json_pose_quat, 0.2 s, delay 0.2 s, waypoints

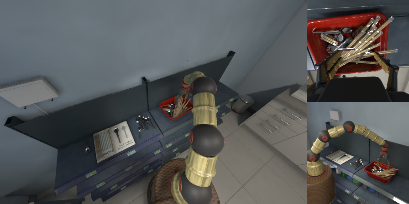R 703 -255 152, 0 0 -100, 28 -96 0, 110. Base. Camera 58 172 957, 65 -13 -75, -20 -98 0
{"arm": {"position": [0.703, -0.255, 0.152], "rotation": [0.002, 0.990, 0.142, 0.001], "gripper": 0.110}, "base": [0.000, 0.000, 0.000]}

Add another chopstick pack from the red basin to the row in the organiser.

{"arm": {"position": [0.702, -0.262, 0.150], "rotation": [0.008, 0.996, 0.092, 0.020], "gripper": 0.070}, "base": [0.000, -0.001, 0.000]}
